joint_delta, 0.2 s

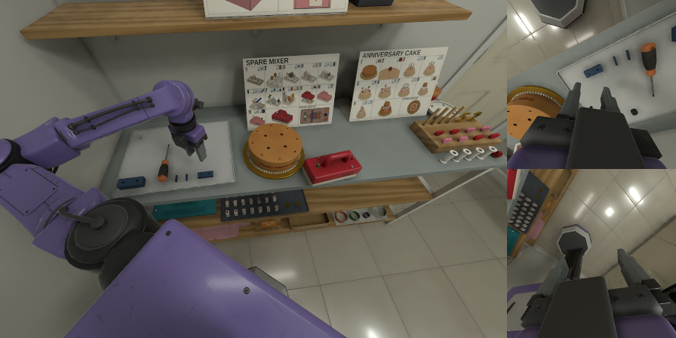R joints 161 73 58 118 8 -152 110, 341 -317 376, 0 0 -100, 0 -100 0, 94. L joints 85 102 100 130 -49 -113 -111, 347 402 153, 0 0 -100, -6 100 0, 40. Torso joints 779. Base. Head 31 55. Camera 110 38 624, 49 29 -82, 52 -86 0

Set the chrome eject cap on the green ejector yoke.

R482495506491483511484500 L497483497485497499502500 B520500502 E499500
